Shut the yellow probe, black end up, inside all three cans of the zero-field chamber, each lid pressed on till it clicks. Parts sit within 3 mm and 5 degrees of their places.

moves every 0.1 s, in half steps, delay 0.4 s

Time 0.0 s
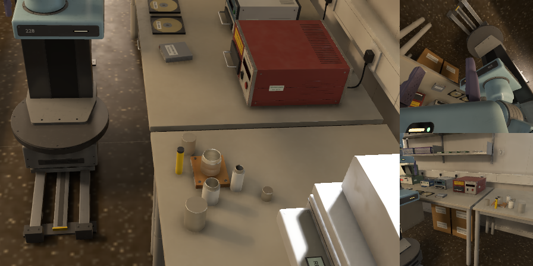C541 R360702608499600499409500541072e321629676

hold
B502500503
B508500512
B515500523
B523500535
B531500545
B537498554
B543496563
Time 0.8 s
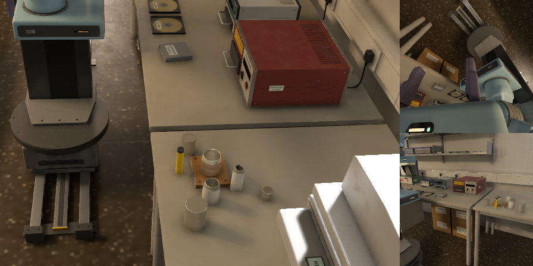C541 R366702603499600499407500536072e323629671

B548494569
B551491573
B552487576
B552484577
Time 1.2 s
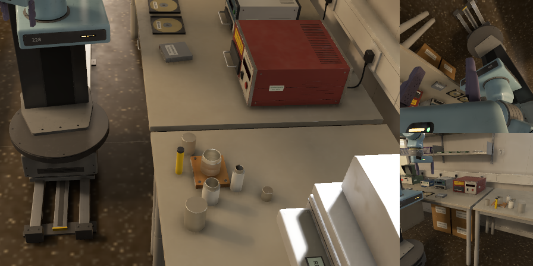C541 R385702588499600499403500522072e334629647

B551482577
B548479575
B544477571
B538478564
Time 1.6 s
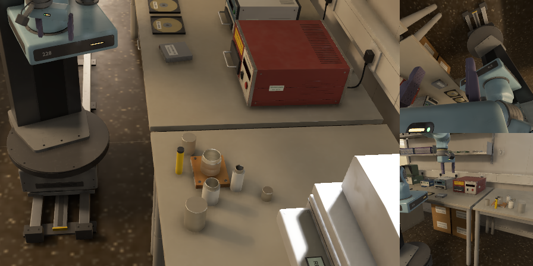C541 R415702570500600499400499500072e351629616

B532479557
B526481549
B521484539
B515488528
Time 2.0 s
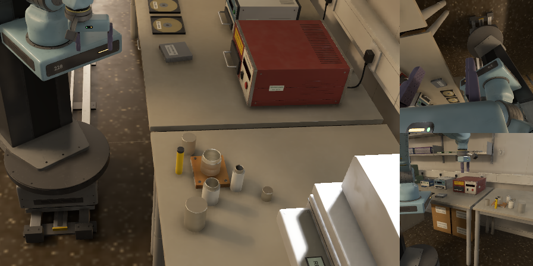C541 R442702559500600499402499478072e369629590

B508493516
hold
hold
hold
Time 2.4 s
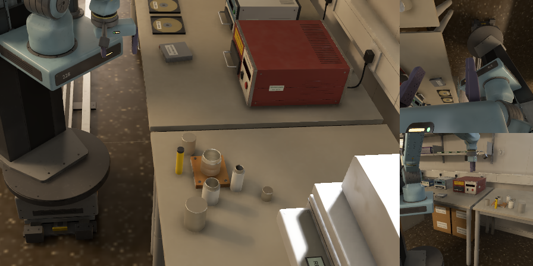C541 R456702555500600499406499466072e380629577

hold
hold
R500506500
R500520500e500518500
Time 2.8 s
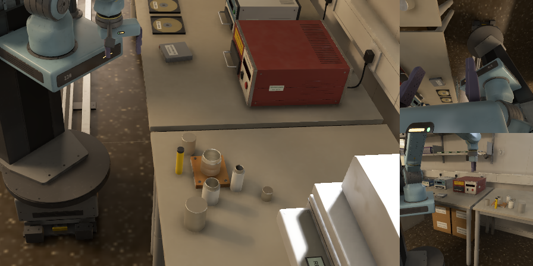C541 R457702555500600499406500465072e381629576

R500536500e500536500
R500546500e500544500
R500550500e501544497
R500548500e501544497
R500540500e500542500
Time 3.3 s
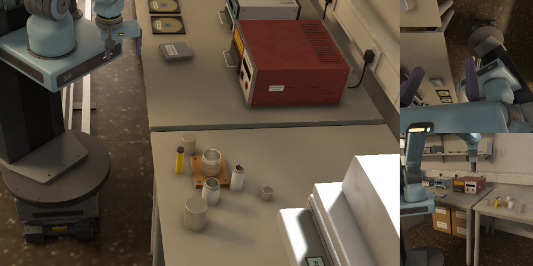C541 R457706555500600499406500465072e381633576

R500538500e500542500
R502538499e501540502
R500532500e500538504
R500516500e499524506
